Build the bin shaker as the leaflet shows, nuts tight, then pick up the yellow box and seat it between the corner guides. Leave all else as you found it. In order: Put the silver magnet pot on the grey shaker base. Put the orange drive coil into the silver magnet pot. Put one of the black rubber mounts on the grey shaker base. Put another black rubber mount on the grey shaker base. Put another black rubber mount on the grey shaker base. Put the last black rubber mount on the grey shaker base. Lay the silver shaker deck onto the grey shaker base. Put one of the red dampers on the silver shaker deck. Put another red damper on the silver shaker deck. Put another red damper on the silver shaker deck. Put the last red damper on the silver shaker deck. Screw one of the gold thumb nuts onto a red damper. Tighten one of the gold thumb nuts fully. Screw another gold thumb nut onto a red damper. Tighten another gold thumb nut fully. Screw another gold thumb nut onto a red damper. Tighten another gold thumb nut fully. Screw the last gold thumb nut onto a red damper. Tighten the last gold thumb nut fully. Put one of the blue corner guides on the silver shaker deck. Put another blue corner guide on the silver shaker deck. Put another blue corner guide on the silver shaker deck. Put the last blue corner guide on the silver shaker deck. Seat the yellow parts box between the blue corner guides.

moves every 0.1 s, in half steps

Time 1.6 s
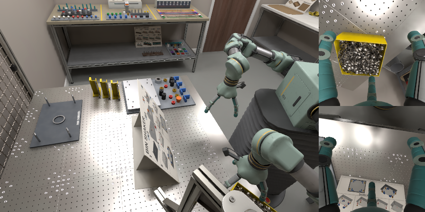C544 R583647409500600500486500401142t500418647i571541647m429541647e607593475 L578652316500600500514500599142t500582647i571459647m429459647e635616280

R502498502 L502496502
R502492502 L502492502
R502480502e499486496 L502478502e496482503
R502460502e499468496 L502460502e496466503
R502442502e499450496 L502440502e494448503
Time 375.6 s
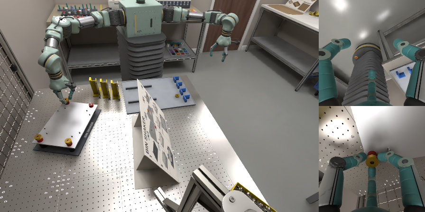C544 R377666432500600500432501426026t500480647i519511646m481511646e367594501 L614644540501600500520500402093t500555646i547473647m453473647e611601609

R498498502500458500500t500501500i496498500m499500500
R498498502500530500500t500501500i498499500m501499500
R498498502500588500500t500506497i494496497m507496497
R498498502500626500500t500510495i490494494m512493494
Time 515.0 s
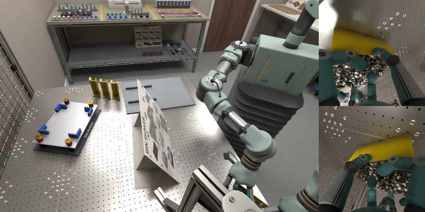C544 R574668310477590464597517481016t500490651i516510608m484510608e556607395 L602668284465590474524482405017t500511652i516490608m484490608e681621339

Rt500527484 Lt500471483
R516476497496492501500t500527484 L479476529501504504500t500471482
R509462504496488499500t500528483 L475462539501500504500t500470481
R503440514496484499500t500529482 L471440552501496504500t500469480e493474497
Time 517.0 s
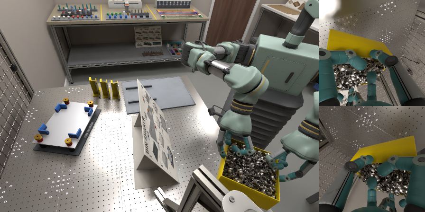C544 R559622326489590458598518512012t500495649i517510608m484510608e538579415 L596621308475590464554482418012t500504649i517490608m484490608e678588339

Rt500530476 Lt500471478
Lt500471478
Rt500530477
Lt500471479
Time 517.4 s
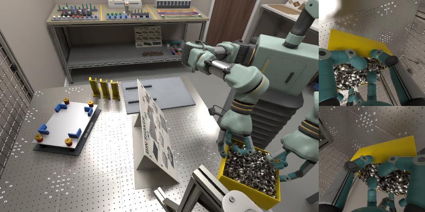C544 R559621326489590458598518512013t500495649i517510608m484510608e538579415 L596621308475590464554482418012t500504649i517491608m484490608e678588339

R532484496 L480484522
R530484496t500529478 L484484521
R528484497 Li499500500
hold
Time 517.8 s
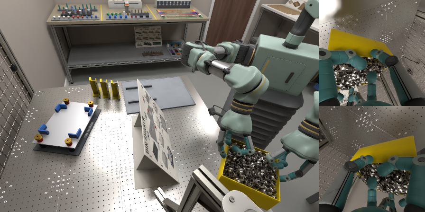C544 R559621326489590458598518512013t500495649i517510608m484510608e538579415 L596621309475590464554482417013t500505649i517491609m484490608e678587339

Rt500529479
hold
Rt500528479 Li501500500
Rt500528480
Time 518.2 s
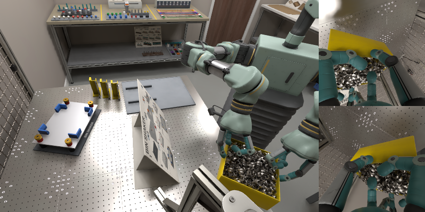C544 R559621326489590458598518512013t500495649i517510608m484510608e538579415 L596621309475590464553482417012t500505649i516491608m484490608e678587339

hold
hold
Rt500527481 L483486520 B499500500
B498499500
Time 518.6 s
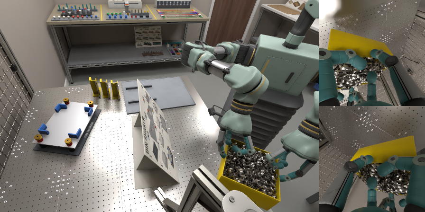C544 R559621326489590458598518512013t500495649i517510608m484510608e538579415 L596621309475590464554482417013t500505649i517491608m484490608e678587339

Rt500527481 B497498500
Rt500527482 B496497501
B495496501
Rt500527482 B494496501
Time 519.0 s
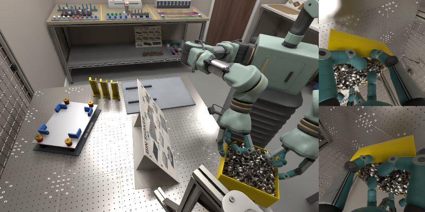C544 R559621328489590458598518512014t500493650i517510608m484510608e538579417 L596621310475590464554482418012t500504649i517491608m484490608e678588341

Rt500527482 Lt500471478 B493495501
B492495501
Rt500528483 B492494501
B491494501
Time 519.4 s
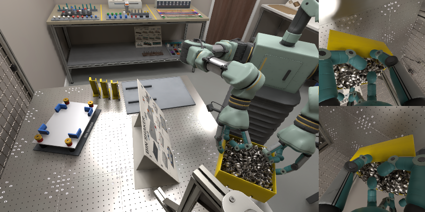C544 R559621331489590458598518513014t500492650i517510608m484510608e537579420 L595621314475590464554482418012t500504648i517491608m484490608e678588345

Rt500528482 B491494501
Rt500530481 Lt500472479 B491494501
Rt500530481 B491494501
Lt500472480 B491494501
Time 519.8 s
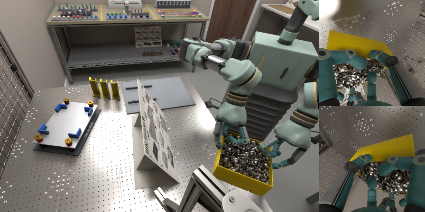C544 R558621335489590458598518513015t500492651i517510608m484510608e537579424 L595621318475590464554482418011t500503648i517491608m484490608e677588349

Rt500530480 B492495501
Lt500473480 B493495501
Rt500531480 B493495501
Rt500531479 Lt500473480 B494496501
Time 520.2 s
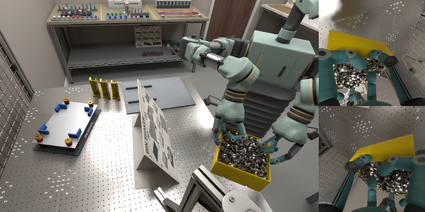C544 R558621339489590458598518513015t500492651i517510608m484510608e536579428 L595621322475590464554482418011t500503648i517491608m484490608e677588353

B495497501
B496497501
Rt500531478 B496498501
Rt500532477
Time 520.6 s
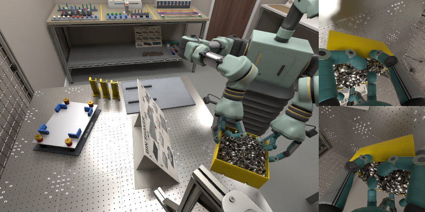C544 R558621341490590458598518513014t500492650i517510608m484510608e536579430 L595621324476590464554482418011t500503648i517491608m484490608e677588356

B499499500
B496497500
B489492501
B481487503
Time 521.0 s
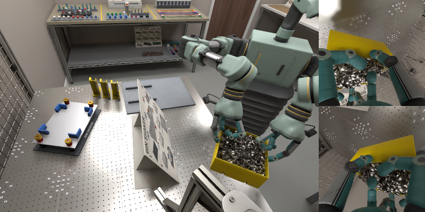C544 R558622342489590458597518514013t500494650i517510608m484510608e536579432 L595622325476590464555482418012t500503648i517491608m484490608e677588358

B474482504
R526478509 Lt500473480 B467478504
B460474505
B455470506
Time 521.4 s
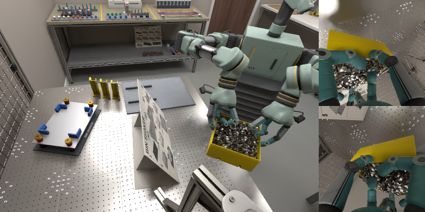C544 R557621357490590458597518515013t500494649i517510608m484510608e533579447 L594621341476590464556482419012t500503648i517491608m484490608e676587374

B451466507
B447463507
Lt500473481 B443461508
Rt500530478 B441460508
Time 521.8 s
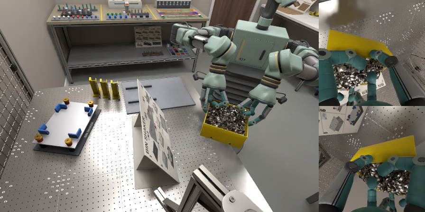C544 R554621381491590458597518517013t500494649i517510608m484510608e529579470 L592621365477590463557482420012t500503648i517491608m484490608e672587400

B440459508
B440459508
Lt500472480 B440460508
B442461508
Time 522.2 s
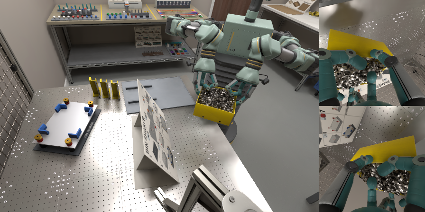C544 R550621409492590457597518519013t500495649i517510608m484510608e523579496 L588621394478590462559482421012t500504649i517491608m484490608e668588430

Lt500471479 B445463508
B449465507
B454469506
B459472505
